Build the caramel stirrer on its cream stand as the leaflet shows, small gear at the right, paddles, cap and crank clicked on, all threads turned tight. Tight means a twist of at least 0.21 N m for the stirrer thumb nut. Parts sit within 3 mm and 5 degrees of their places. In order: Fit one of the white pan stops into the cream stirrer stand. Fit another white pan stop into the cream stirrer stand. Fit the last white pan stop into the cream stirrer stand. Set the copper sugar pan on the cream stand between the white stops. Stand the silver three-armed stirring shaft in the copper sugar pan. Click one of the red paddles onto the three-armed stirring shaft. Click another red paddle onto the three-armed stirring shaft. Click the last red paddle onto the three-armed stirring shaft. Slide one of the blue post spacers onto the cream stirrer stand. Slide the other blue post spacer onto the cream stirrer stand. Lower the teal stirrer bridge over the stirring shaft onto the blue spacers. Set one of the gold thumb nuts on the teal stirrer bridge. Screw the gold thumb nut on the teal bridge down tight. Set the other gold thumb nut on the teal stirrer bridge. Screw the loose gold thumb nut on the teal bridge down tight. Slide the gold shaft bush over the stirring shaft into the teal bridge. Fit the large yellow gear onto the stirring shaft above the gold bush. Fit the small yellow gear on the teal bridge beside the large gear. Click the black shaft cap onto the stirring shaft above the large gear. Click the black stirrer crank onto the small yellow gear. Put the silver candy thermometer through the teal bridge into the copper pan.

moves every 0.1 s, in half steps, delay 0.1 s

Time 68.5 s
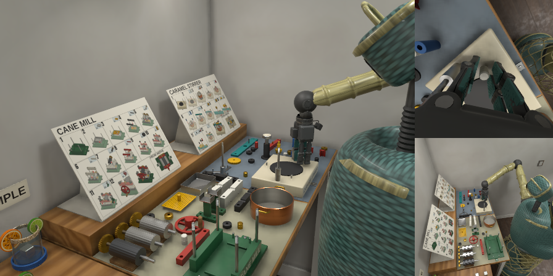C520 R592638571500600500511500401028e707546553

R497428499
R497408499e509476479
R498404501500504500500e507478480
R500410504499510498500e503474480
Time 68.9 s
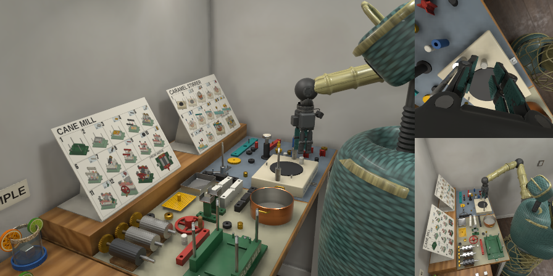C520 R592624571499600500511500401034e708542550

R497412511499520498500e496468480
R493414520500526500500e491464480
R492424532500528500500e485466485
R492436543500526500500e477470492
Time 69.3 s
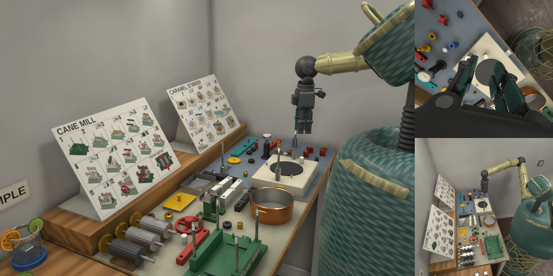C520 R592602574499600500495500400034e707534544

R487454557502526499500e470478500
R486470567501526497500
R484486572500526500500
R484500572500526500500
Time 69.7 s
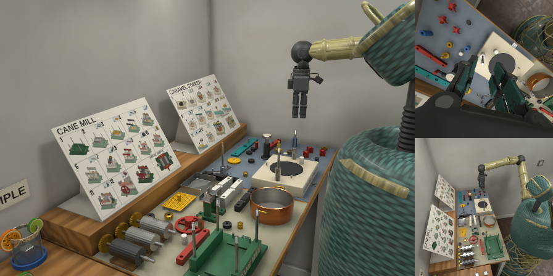C520 R589593587500600499475499403034e700529545

R486518567502524499500
R487536559502524499500e468506522
R488552550503526501500e476514522
R492566543503526501500e477514521
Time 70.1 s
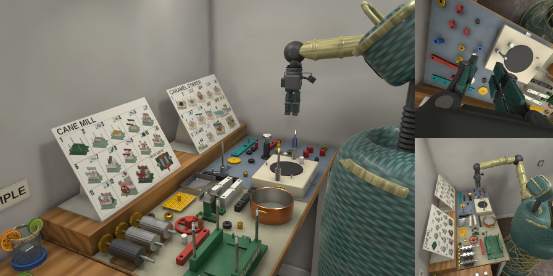C520 R586596600500600499460499409034e694529548

R495582532502528499500e479516520
R494594523502532499500e480518522
R495598516500534500500e484520520
R499596510501530502500e485520519
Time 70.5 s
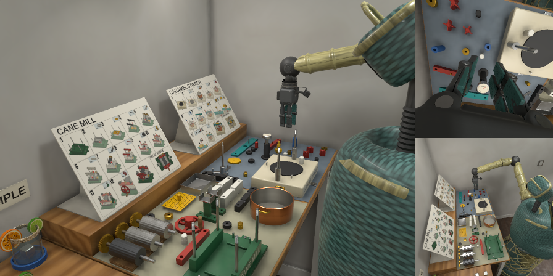C520 R585614608501600499440500420034e689533553

R500592504503520501500e488522520
R500582500502510499500e490522519
R500568500
R499552498
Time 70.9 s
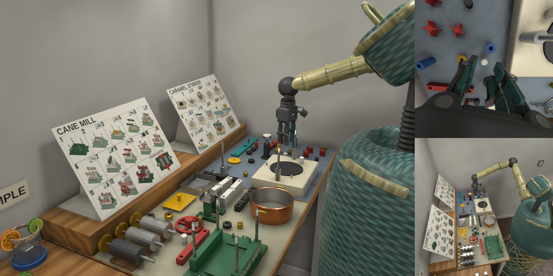C520 R585634610500600500428500430034e685537558

R499524498501500502500
hold
hold
R499500498
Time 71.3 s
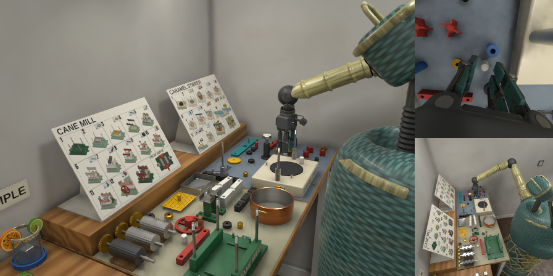C520 R585641610500600500428500431034e684539559

hold
hold
R499510498
R499526498
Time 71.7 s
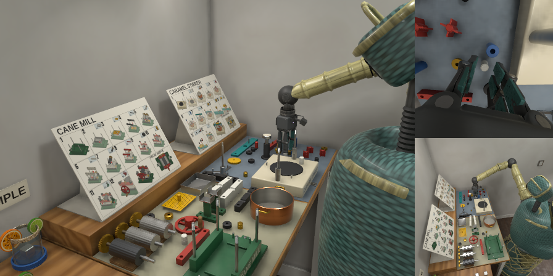C520 R585641610500600500428500431034e684539560

R499538498
R499538498e495516512
R499524498
R499510498
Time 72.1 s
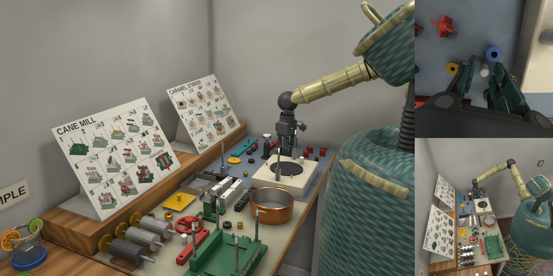C520 R584649609500600500428500431034e683542562

hold
R499498498500500500475
R500498500
hold
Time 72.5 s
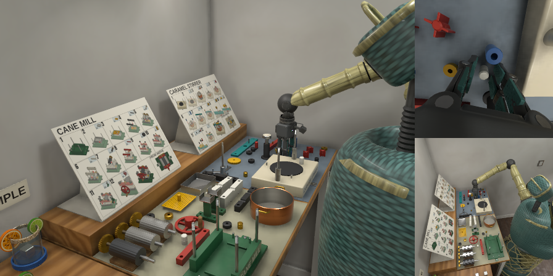C520 R584649609500600500428500431034e683542562

hold
hold
R499486498
R499466498500500500495
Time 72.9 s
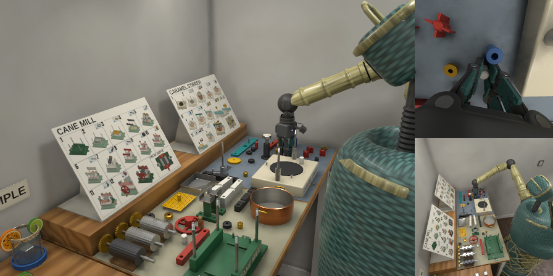C520 R584649609500600500428500431013e683542561

R495444496
R493426490e511476483
R487420484e508476482
R485426476
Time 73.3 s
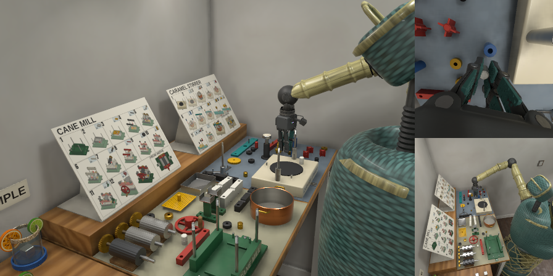C520 R583636608500600500428500431013e685537558

R477436467
R471446459
R464460451e483474486
R458470443e481476490
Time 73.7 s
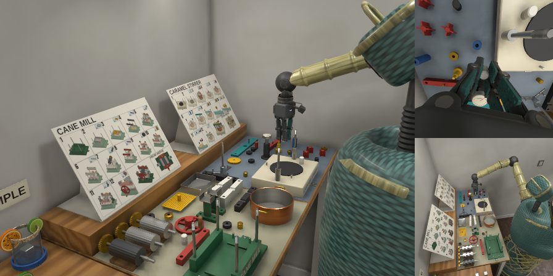C520 R578623600500600500428500431013e683530554

R452482433e472476490
R446494425e466474491
R444506421e458476493
R445514423e454478495
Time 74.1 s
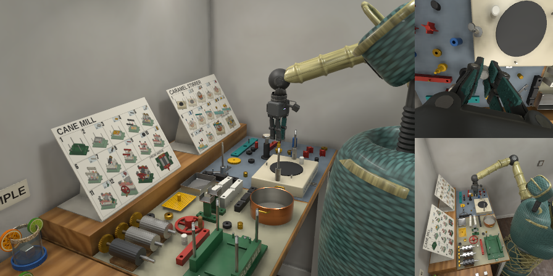C520 R568620585500600500428500431013e675524552

R452526433e456486499
R464536447e461494503
R477544465e471504509
R487546480e479508511
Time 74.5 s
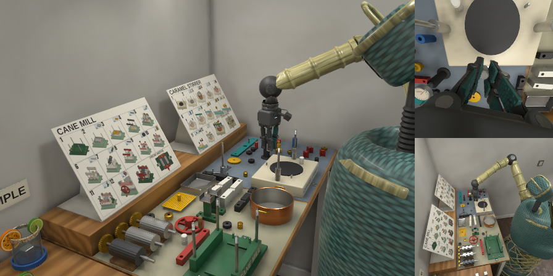C520 R558627572500600500428500430013e666522552

R495532491e487508509
R498514496e496504505
Re500502500
hold
